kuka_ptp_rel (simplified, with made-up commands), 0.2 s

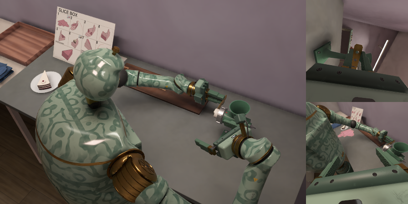R joints 39 42 6 119 -101 125 -75, 344 -214 1245, -9 90 -43, 99 11 1, 110. L joints 50 31 -63 72 -24 33 148, 600 58 1013, 47 -88 0, -2 -2 100, 23. Torso joints 390. Base. Camera -89 -749 2119, 28 63 -72, 86 -49 -9

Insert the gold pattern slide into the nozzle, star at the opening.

R: PTP_REL {A1 -0.05, A2 0.01, A3 0.07, A4 0.05, A5 0.03, A6 0.01, A7 0.01}
L: PTP_REL {A1 -0.84, A2 0.66, A3 0.03, A4 2.52, A5 0.37, A6 -1.95, A7 0.43}
L: GRIP(0.0)
